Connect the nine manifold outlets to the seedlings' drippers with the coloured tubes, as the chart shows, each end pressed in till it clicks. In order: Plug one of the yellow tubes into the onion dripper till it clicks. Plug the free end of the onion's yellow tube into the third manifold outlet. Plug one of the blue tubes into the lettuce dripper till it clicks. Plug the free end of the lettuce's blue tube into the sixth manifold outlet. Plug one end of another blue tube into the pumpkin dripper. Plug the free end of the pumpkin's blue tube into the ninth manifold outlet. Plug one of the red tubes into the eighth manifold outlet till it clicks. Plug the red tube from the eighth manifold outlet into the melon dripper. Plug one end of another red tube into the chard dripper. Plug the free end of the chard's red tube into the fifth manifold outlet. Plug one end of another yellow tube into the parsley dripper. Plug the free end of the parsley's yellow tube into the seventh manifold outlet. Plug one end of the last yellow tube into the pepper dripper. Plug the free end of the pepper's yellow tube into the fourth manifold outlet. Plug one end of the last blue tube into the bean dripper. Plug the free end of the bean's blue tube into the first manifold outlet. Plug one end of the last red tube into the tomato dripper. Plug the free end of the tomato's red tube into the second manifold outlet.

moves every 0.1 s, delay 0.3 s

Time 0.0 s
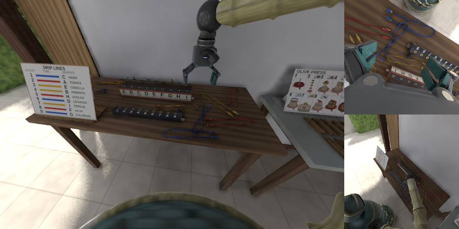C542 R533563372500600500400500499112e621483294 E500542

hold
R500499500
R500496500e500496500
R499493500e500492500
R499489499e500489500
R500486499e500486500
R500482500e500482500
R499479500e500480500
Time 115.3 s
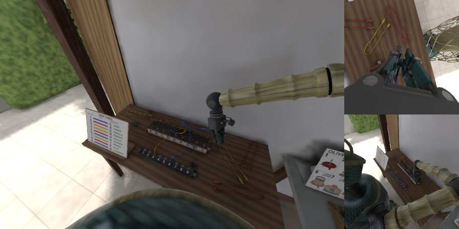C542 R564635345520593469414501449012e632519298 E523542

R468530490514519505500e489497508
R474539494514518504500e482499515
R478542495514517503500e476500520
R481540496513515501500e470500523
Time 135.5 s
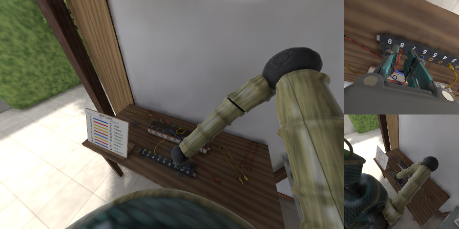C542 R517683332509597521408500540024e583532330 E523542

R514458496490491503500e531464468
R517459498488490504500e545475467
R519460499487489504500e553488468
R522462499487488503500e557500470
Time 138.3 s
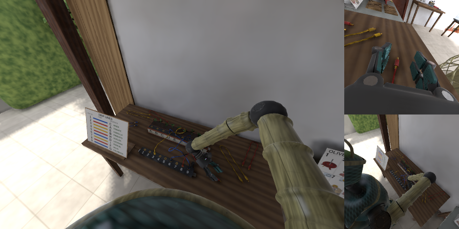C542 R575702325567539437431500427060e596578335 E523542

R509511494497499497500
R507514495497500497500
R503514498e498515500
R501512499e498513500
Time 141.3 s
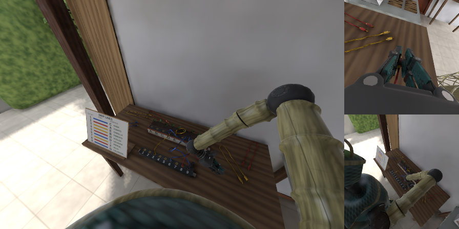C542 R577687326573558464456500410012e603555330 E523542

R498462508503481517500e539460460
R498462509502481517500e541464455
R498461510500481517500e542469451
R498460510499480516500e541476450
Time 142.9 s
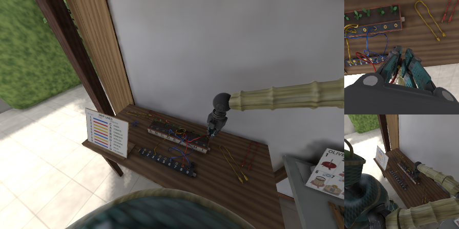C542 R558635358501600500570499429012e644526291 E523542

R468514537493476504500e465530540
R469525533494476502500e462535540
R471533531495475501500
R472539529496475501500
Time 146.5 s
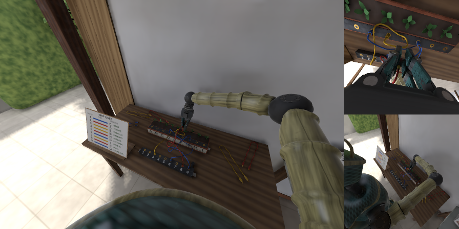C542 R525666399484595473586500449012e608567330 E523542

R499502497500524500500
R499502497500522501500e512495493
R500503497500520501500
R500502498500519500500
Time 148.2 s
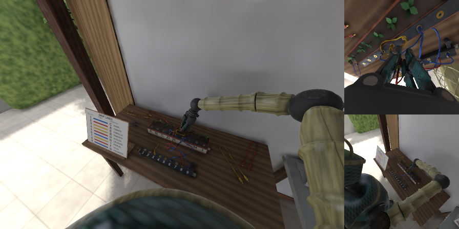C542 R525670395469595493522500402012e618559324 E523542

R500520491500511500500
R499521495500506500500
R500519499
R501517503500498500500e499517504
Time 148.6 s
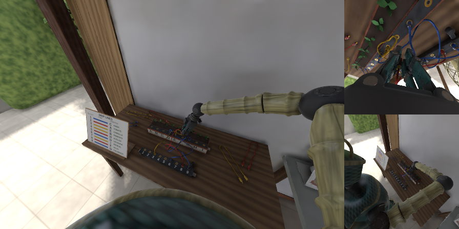C542 R525673389467594499501500400012e620555322 E523542

R502514507500495500500e501520503
R504509511500490500500e502521502
R505505514501485500500
R506502515501485500500
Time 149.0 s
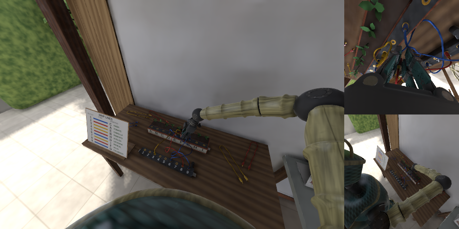C542 R526681388467594500497500400012e619559323 E523542

R506503514500488500500
R504503511500491500500
R503502508501493499500
R502501504501496499500
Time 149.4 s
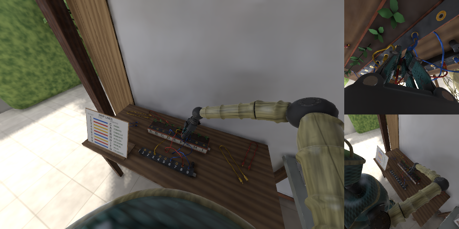C542 R528684394467594495516500401012e619568324 E523542

R500500501500499500500
R500500500
hold
hold
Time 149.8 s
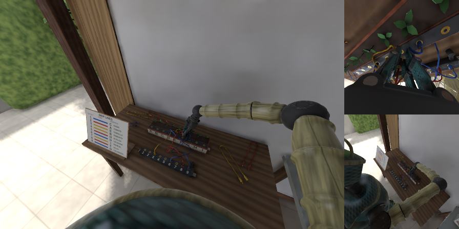C542 R529685397469595491527500404012e618571325 E523542

hold
R498499501501498496500
R496498503503496492500
R493497503504495488500
R492496503504494486500e470478512
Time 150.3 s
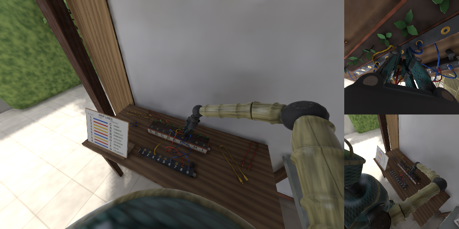C542 R529685397468594491526500404012e618571325 E523542

R492496504505493485500
R493497504506493486500
R495497502504495491500
R498498500501498498500
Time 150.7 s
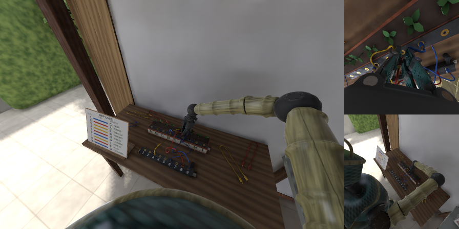C542 R527684399484599494533500406012e608563329 E523542

R504500499497501506500
R507502498495503512500
R508504497494505515500
R507505496495506515500
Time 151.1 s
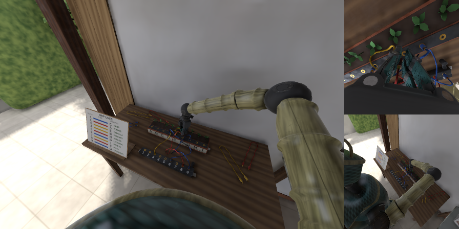C542 R526683400497600499540500408012e600557332 E523542

R505504496496505512500
R504503497497504509500
R502502499498503506500
hold
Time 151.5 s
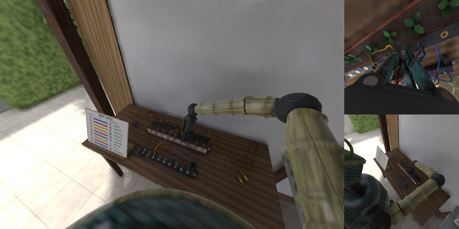C542 R528684398478597492534500406012e612567328 E523542

hold
hold
hold
hold
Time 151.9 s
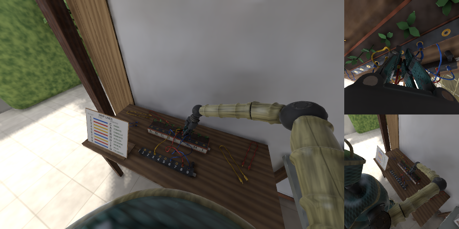C542 R529685398468594490530500405012e617572325 E523542

hold
R500503499
R500507499
R500510499
R500509499500500501500
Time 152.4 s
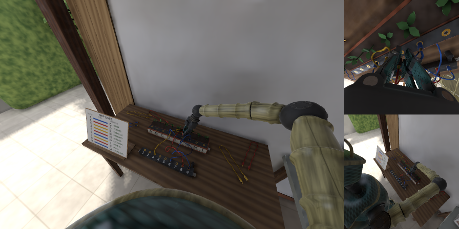C542 R529685398469594490530500405012e617572325 E523542

R499507499e501509500
R499505500e501509500
R500503500e500503500
Re499500501
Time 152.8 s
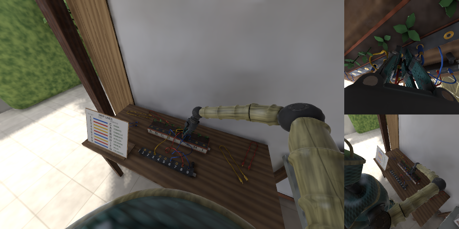C542 R529689397468594490530500405012e617574326 E523542

hold
hold
hold
hold
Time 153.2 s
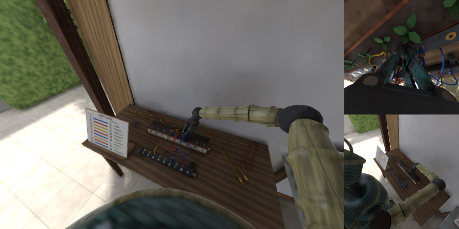C542 R529691397468594490530500405012e618577325 E523542

R500502499
R500504499500500498500
R500505499501500495500
R500506499501499493500
R500508500501499492500
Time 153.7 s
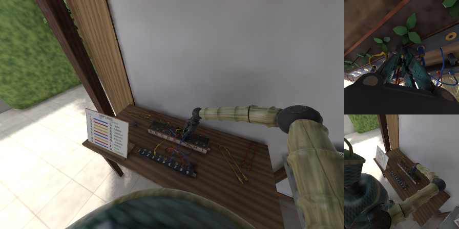C542 R529691397468594491530501404012e618577326 E523542

R500510499502500493500
R501512499501500495500
R501512499
hold
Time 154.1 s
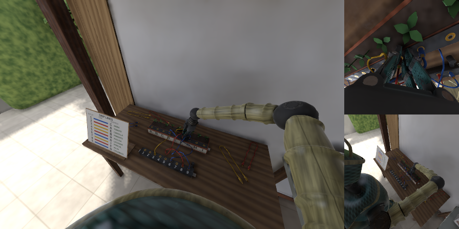C542 R529692398476597492530500405012e614573328 E523542

hold
R501504499
R500499499
R500498499
hold
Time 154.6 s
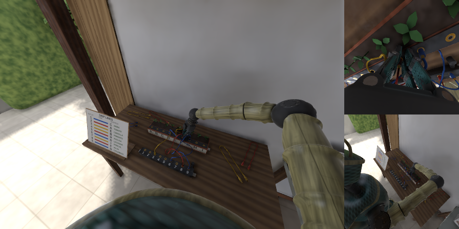C542 R529693398477597493530500405012e612572329 E523542

hold
R501498499500500500512
hold
hold
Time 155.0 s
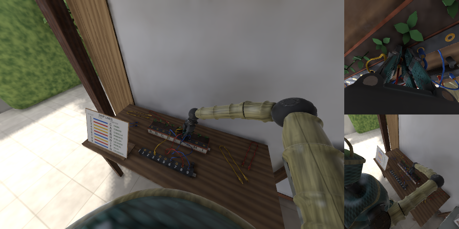C542 R529693397479597493530500405012e611570329 E523542

hold
R500498501
R501494501
R503486501e506494496
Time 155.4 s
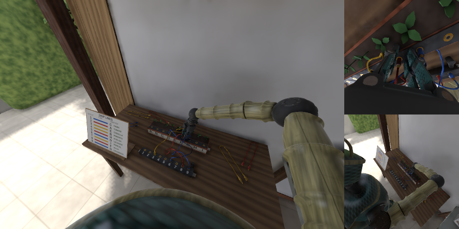C542 R529692397479597493530500405024e611570329 E523542

R506476501e509488494
R508468502e510483493
R508464502
R509462502
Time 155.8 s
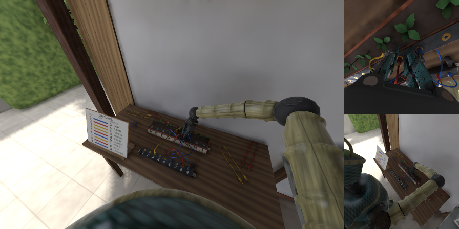C542 R530689398479597493530500405024e612568328 E523542

R510458503
R514453500500504498536e510469488
R518449495501509495500e510457483
R521447490501514492500e506448480
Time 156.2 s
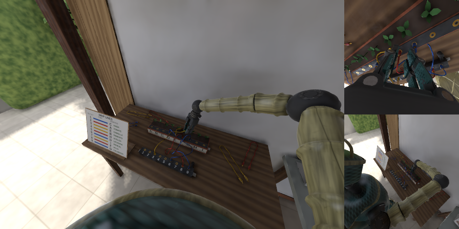C542 R534674399479597494530500405024e617559324 E523542

R523447487501518491500e502444478
R524448486500521490500e497443477
R525448485499521489500e493445477
R527450484498522488500e490448476
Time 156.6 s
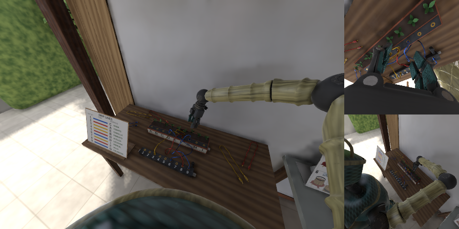C542 R541652397485599498518500402060e620541317 E523542

R531454482497523488500e489452476
R537464479496524488500e492460477
R546477477495524488500e496469479
R552489475494524488500e500479482
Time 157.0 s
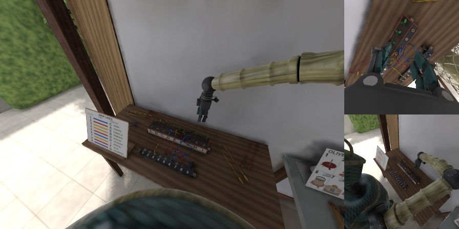C542 R553630390500600500486500401060e619517306 E523542

R555496474493524489500e502485485
R555499474492524489500e503490488
R555500474491524490500e505494490
R555500475490523491500e507497492
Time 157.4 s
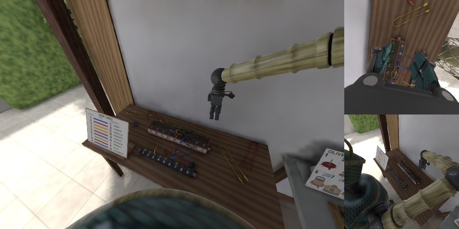C542 R571618381516598492452500412060e618503297 E523542

R555500476490523492500e508500493
R554505477489524492500e509506498
R552512478488525492500e510514505
R543526482487526494500
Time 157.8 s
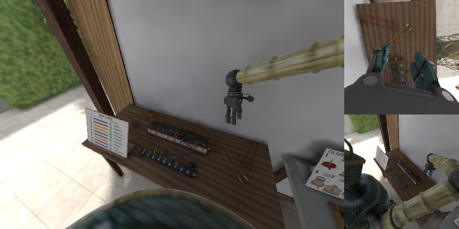C542 R595618369523594473424499434060e621499291 E523542

R530543489487525495500
R521554494487524496500e506546532
R515558496488522498500e509553531
R514558495488522499500e510556527
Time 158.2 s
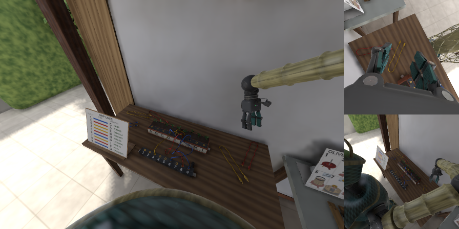C542 R616623360517585450406499467060e626505292 E523542

R514557495489522500500e511558523
R514558495489521501500e513561518
R514558496490521502500e514564514
R514556496490521503500e514566509
